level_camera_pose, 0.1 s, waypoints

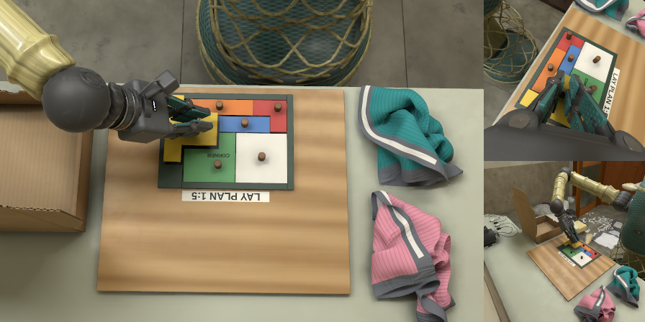R -72 845 268, 60 79 12, 18 1 -98, 12. Camera 911, 1 97 23, 100 -1 0
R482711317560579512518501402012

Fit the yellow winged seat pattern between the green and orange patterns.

R482713317560579512518501402000
